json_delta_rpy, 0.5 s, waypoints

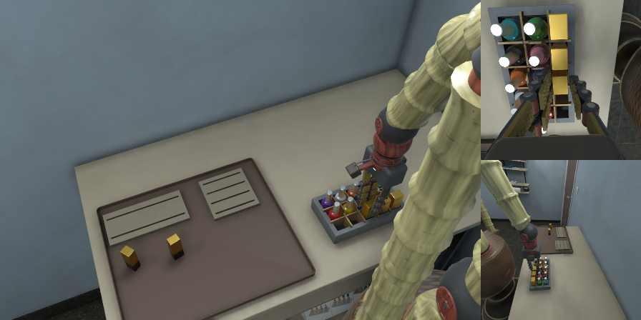R 399 43 90, 0 0 -100, -93 -37 0, 26. Base. Camera -234 344 1011, 65 2 -76, -1 -100 -3

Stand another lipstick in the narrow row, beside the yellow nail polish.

{"arm": {"position": {"x": -2.8, "y": 17.3, "z": 53.4}, "rotation": {"roll": 0.0, "pitch": 0.1, "yaw": 0.0}, "grip": 0.26}}
